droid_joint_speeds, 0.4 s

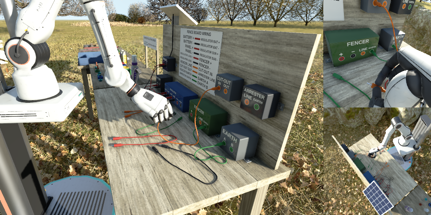R joints 2 29 139 16 -39 43, 585 9 60, 28 31 -91, 83 -56 6, 0, tips 25 55 154, 26 80 156, 9 64 89, -15 61 79, -32 59 72. Torso joints 591. Base. Camera 520 -806 495, 6 91 -42, 100 -7 0

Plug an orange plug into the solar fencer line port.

[-0.28, 0.17, -0.29, 1.34, -0.03, -0.49, 1.00, 0.000, 0.000, 0.000, 0.000, 0.000, 0.000, 0.000, 0.000, 0.000, 0.000, 0.000, 0.000, 0.000, 0.000, 0.000, 0.000, 0.000, 0.000, 0.000]
